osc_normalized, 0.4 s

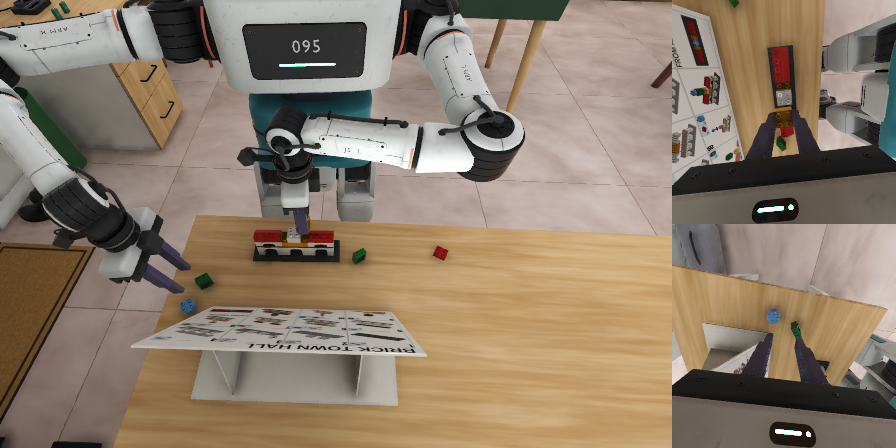R 399 -295 109, 1 19 -98, -100 7 0, 41. L 292 -30 141, 0 1 -100, -100 1 0, 30. Base. Camera 706 16 741, -56 4 -83, 6 100 1

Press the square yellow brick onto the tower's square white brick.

[0.000, 0.000, 0.000, 0.000, 0.000, 0.000, 0.35, -0.028, -0.138, -0.121, -0.006, 0.006, -0.072, 0.68, 0.000, 0.000, 0.000]
